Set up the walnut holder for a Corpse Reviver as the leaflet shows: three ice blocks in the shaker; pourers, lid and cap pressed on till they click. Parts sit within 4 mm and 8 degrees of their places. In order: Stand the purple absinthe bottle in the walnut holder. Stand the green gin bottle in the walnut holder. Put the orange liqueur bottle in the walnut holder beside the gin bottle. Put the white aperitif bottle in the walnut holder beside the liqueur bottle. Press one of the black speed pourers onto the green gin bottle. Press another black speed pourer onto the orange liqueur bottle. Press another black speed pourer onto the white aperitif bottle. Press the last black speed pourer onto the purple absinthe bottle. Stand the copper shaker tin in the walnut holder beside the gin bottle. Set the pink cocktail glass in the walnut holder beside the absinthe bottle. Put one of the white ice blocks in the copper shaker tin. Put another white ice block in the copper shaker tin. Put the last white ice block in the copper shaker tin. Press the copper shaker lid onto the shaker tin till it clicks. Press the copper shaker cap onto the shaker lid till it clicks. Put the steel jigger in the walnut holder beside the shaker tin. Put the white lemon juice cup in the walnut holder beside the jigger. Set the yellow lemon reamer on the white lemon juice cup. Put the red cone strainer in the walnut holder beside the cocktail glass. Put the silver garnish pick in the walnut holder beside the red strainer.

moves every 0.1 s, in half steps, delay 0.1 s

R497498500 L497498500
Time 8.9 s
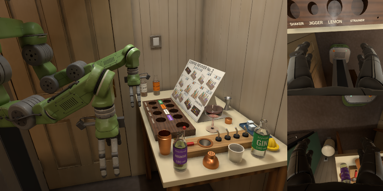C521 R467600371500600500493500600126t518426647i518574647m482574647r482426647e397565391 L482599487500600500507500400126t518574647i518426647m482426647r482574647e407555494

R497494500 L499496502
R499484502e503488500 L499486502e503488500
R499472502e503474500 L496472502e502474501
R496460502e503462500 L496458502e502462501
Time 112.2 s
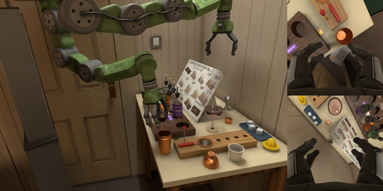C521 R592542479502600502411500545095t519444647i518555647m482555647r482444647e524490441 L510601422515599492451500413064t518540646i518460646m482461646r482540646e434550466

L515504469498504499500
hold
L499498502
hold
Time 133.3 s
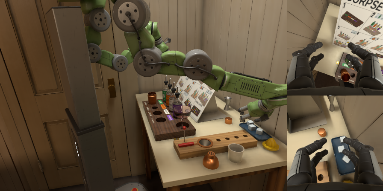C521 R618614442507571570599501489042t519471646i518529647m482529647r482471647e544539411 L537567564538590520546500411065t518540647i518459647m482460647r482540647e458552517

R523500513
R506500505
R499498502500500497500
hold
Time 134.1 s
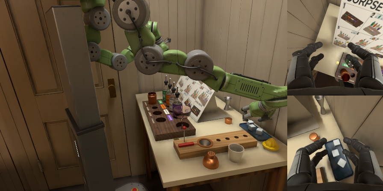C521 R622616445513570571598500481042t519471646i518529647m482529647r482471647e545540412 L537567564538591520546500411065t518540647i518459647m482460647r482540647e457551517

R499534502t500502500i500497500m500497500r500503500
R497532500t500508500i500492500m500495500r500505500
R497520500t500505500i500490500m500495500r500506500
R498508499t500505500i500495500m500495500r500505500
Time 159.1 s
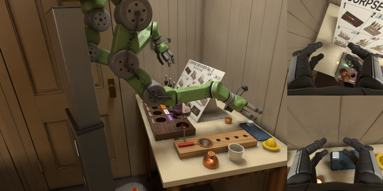C521 R627615453582556507509499400042t519471647i518529647m482529647r482471647e503568425 L537567564538590520546500411065t518540647i518459647m482460647r482540647e457550516

R498538499t500503500i500497500m500497500r500503500
R497532500t500505500i500495500m500495500r500505500
R498520499t500508500i500492500m500492500r500508500
R498508499t500508500i500492500m500493500r500508500
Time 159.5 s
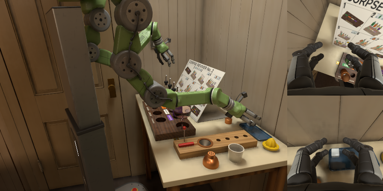C521 R627623453582556507509500400036t519474647i518526647m482526647r482474647e504569425 L537567564538591520546500411065t518540647i518459647m482460647r482540647e457550516

Rt500504499i500494499m500494499r500506499
R497500500t500502500i500498500m500498500r500502500
Rt500501500i500499500m500499500r500501500
Rt500504499i500495499m500495499r500505499
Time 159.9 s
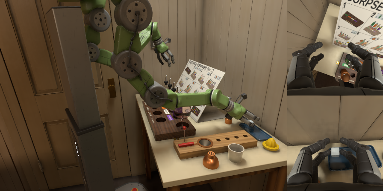C521 R627624453583556507509500400024t519480646i518520646m482520646r482480646e504570425 L537567564538591520546500411065t518540647i518459647m482460647r482540647e457550516

Rt500507498i500489497m500490497r500510497
Rt500509497i500486495m500487495r500514495
Ri500490496
Rr500512496
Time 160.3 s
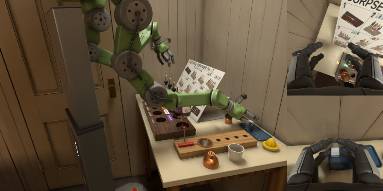C521 R627624453582556507509500400003t519489644i518508643m482518646r482482646e504570425 L537567564538591520546500411065t518540647i518459647m482460647r482540647e457550516

R498494499m500489496
R498480499
R498460499
R497434500
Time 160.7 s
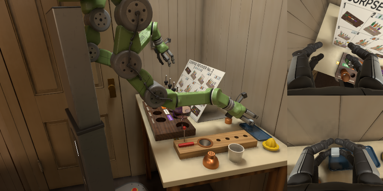C521 R627620453582556507509500400000t519490643i518506642m482518646r482482646e503569425 L537567564538591520546500411065t518540647i518459647m482460647r482540647e457550516

R496416502
R493402505
R492396507
R487386510
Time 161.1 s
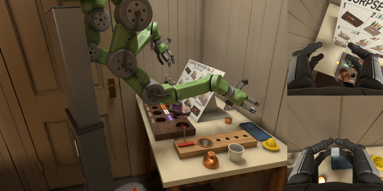C521 R626603454583556507509500400000t519490643i518506642m482518646r482482646e501567425 L537567564538591520546500411065t518540647i518459647m482460647r482540647e457550516

R480380515502498501500
R471378523502496501500
R461380530500494500500
R449386538500490500500
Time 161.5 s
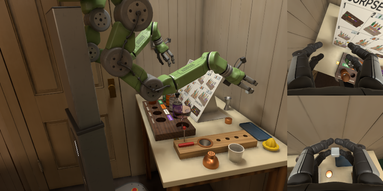C521 R620575459582556510512500401000t519490643i518506642m482518646r482482646e499560425 L537567564538591520546500411065t518540647i518459647m482460647r482540647e457550516

R438396548500486500500
R426412556500482500500
R416426566500478500500
R408446570502476501500
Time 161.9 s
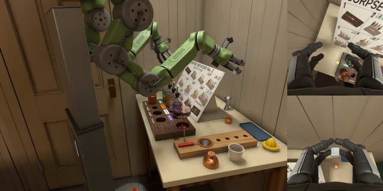C521 R607558469581556518522500402000t519490643i518506642m482518646r482482646e497557424 L537567564538591520546500411065t518540647i518459647m482460647r482540647e457550516

R403462573502476501500
R397478574500476500500
R393492575500474500500
R391506571502474501500
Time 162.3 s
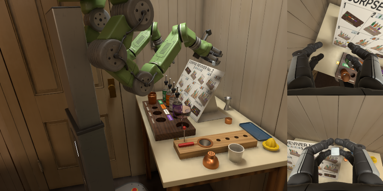C521 R586550484577556532538500408000t519490643i518506642m482518646r482482646e490555421 L537567564538591520546500411065t518540647i518459647m482460647r482540647e457550516

R392518567500474503500
R389526564499474502500
R389530562500474500500
R387528560502474501500
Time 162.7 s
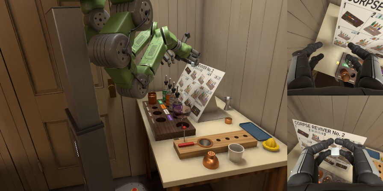C521 R560555501568556546557499418000t519490643i518506642m482518646r482482646e485555411 L537567564538591520546500411065t518540647i518459647m482460647r482540647e457550517

R385528559502472501500
R385534559502472501500
R388540556502472501500
R394552555500472500500
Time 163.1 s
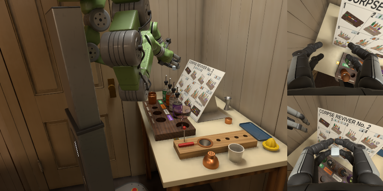C521 R536561513558556559571500430000t519490643i518506642m482518646r482482646e488556406 L537567564538591520546500411065t518540647i518459647m482460647r482540647e457550517

R400568553500472500500
R410584548502476501500
R419594543502480501500
R431600534500484500500
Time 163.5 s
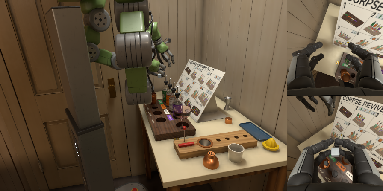C521 R519575523549556567581500441000t519490643i518506642m482518646r482482646e490559406 L537567564538591520546500411065t518540647i518459647m482460647r482540647e457550517

R443598529500488500500
R458580520
R472556513
R485538506
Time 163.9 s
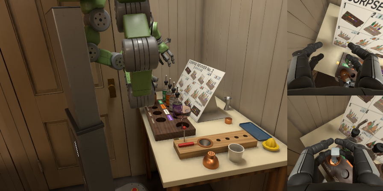C521 R508594529545556570584500446000t519490643i518506642m482518646r482482646e492564409 L537567564538591520546500411065t518540647i518459647m482460647r482540647e457550517

R494530501
R497522497
R500514497
R498508499
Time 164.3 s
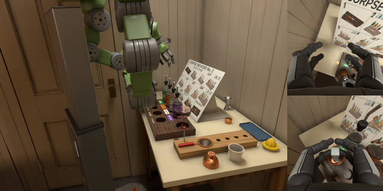C521 R507600529544556570585500447000t519490643i518506642m482518646r482482646e492565409 L537567564538591520546500411065t518540647i518459647m482460647r482540647e457550517

R498504499
hold
hold
R498500499502500501500t500498500i500502501m500491497r500510496 L496510515500498500500
Rt500492502i500510503m500499499r500502499 L492522532499492502500
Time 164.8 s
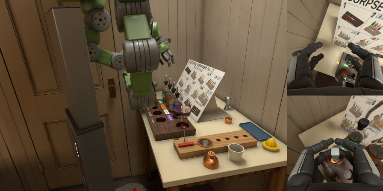C521 R507600529544556570585500447000t519490643i518506642m482518646r482482646e492565409 L537567564538590520546500411065t518540647i518459647m482460647r482540647e457550517

Rt500484503i500519505m500508501r500493501 L489534542496472505500
R498498499502502501500t500484503i500520504m500510501r500489501 L487540548495450506500
Rm500511501r500489501 L485540541494432508500
Rm500506500r500493500 L483534527492428509500
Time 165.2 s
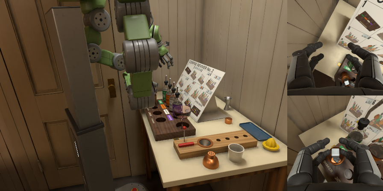C521 R507600529544556570584501446029t519477646i518521646m482523646r482478646e492565409 L535574573531592524563499422065t518540647i518459647m482460647r482540647e459551519

L488518511495452506500
L494504501499482502500
L497498497
Rr500501500
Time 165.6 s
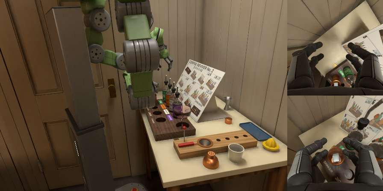C521 R507600529544556570584502446040t519472647i518528647m482529646r482471647e492565409 L532579577517594529586500449065t518540647i518459647m482460647r482540647e462551520

hold
R498500499499500502500
L501500498
hold
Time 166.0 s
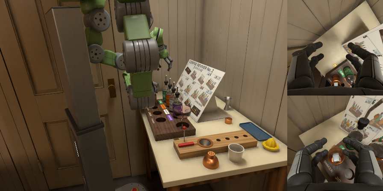C521 R507600529544556570584502446040t519472647i518528647m482529646r482472646e492565409 L532579577517594529586500449065t518540647i518459647m482460647r482540647e462551520

L500498497
hold
hold
hold
L491512505496468502500
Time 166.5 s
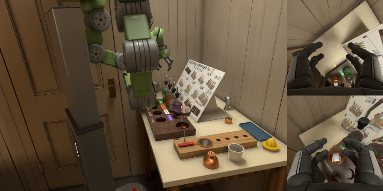C521 R507600529544556570584502446040t519472647i518528647m482529646r482472646e492565409 L532579577517594529586500449065t518540647i518459647m482460647r482540647e462551520

R500498497502502501500 L482526513491436505500
L476532514489424504500
R500500500 L472530513487424503500
L468528510487422500500
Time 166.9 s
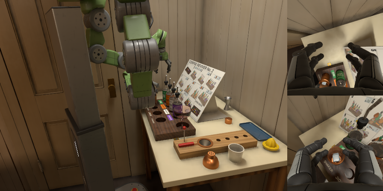C521 R507600529544556570584503445040t519472647i518528647m482529646r482472646e492565409 L528585579503596526600500491065t518540647i518459647m482460647r482540647e466551523

L464526510487420497500
L458524507488422496500
R497496497 L457522506488424496500
R500478500500498497500 L455520505489426494500
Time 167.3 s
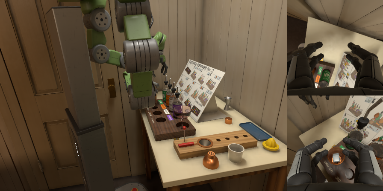C521 R507600529544556570584503445040t519472647i518528647m482529646r482472646e492565409 L519591581492599513585500553065t518540647i518459647m482460647r482540647e466552527

R505456504498498496500e499500502 L453516504491424492500e479504506
R512428502497498497500e497488507 L450512501492422491500
R521406496497498500500e495478503 L449510503493422489500
R540398489496496502500 L448508501496424489500
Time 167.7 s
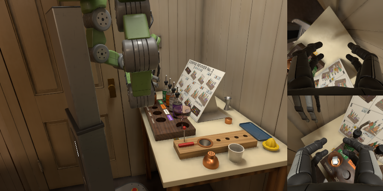C521 R509589530544556570585500447040t519472647i518528647m482529646r482472646e492564410 L510594582494600504548500588065t518540647i518459647m482460647r482540647e463553527

R563404482492492504500 L447506499496424489500
R587418475488488506500 L448504497499422489500
R603436468485486509500 L448504497502422488500
R610458463482484509500 L447502496502424488500
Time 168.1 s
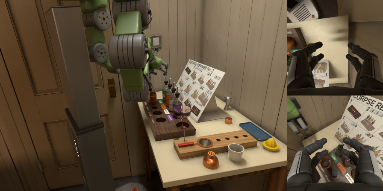C521 R527569525535564568589501454040t519472647i518528647m482529646r482472646e488557413 L498596582503600501485499599065t518540647i518459647m482460647r482540647e453560523

R614472458481484508500 L447502496503424490500
R613484452481482508500 L447502496505424491500
R612492444479482506500 L445502494505424491500
R605500433479482506500 L449500493506424492500
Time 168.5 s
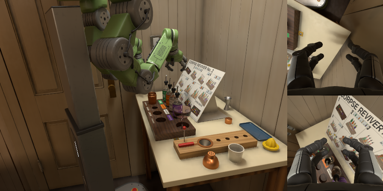C521 R548565516523574563594500465040t519472647i518528647m482529646r482472646e490554421 L488596582509599507440500580065t518540647i518459647m482460647r482540647e448565518

R595504420479482506500 L451500491508424493500
R580506408478482505500e554486523 L449500490508422496500
R566510396476482504500 L448498489510420498500
R551516389476482504500 L445500489511420499500
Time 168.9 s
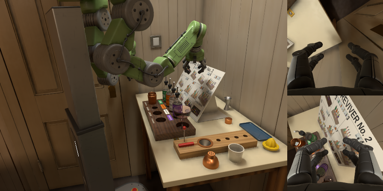C521 R568567499511584553598500479040t519472647i518528647m482529646r482472646e501549428 L477596580506598517406500534065t518540647i518459647m482460647r482540647e442571511

R541520386476480504500 L439498487510422500500
R535528387477480502500 L420500482507430501500
R535532390479482501500 L401500476507442501500
R534540391477482500500 L392500472503466503500
